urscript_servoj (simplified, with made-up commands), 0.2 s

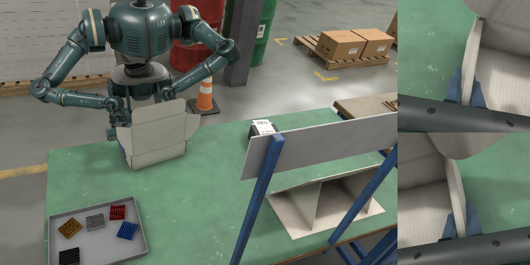R joints 39 47 -62 116 29 -73 56, 476 -179 812, 54 7 -84, 13 -99 0, 9. L joints 94 12 -127 110 46 -70 124, 446 49 810, 54 7 -84, 13 -99 0, 9. Torso joints 378. Base. Camera 1344 -278 1679, -69 32 -65, 36 93 9
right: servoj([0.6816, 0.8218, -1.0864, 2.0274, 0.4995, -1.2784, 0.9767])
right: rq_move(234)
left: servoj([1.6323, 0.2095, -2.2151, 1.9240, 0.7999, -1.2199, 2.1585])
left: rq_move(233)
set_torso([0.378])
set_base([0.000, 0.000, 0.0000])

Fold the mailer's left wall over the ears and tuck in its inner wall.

right: servoj([0.7213, 0.8251, -1.0605, 2.0630, 0.5421, -1.3421, 0.9816])
right: rq_move(255)
left: servoj([1.6985, 0.2182, -2.2021, 1.9775, 0.8328, -1.2273, 2.1488])
left: rq_move(255)
set_base([0.000, 0.000, 0.0002])
